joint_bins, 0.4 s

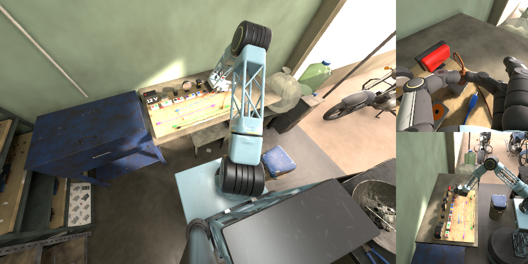R joints 27 57 17 100 51 -53 55, 849 -360 65, 51 -70 -49, -79 -61 4, 6, tips 0 -15 157, 30 95 176, 0 14 159, -30 95 177. Torso joints 552. Camera 4 181 848, 48 -17 -86, -33 -94 0

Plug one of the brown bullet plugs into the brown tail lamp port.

128 130 128 127 127 128 129 0 128 125 130 128 128 128 128 132 131 128 127 129 128
